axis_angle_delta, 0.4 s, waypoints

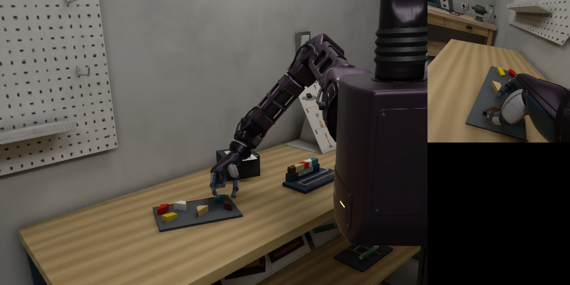R 336 -399 50, -8 40 -91, 98 20 0, 19, tips 13 18 104, 13 62 105, 5 37 62, -8 34 55, -18 33 50. Base. Camera 239 552 481, 12 -95 -28, -99 -11 -5

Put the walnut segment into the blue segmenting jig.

position: -0.2 -0.9 -2.3; rotation: -0.15 0.16 -0.98 2.1; gripper: 1.9; thumb: 0.0 0.0 0.0; index: 0.0 0.0 0.0; middle: 0.0 0.0 -0.1; ring: 0.0 0.0 0.0; little: 0.1 0.0 0.0
base: 0.0 0.0 0.0
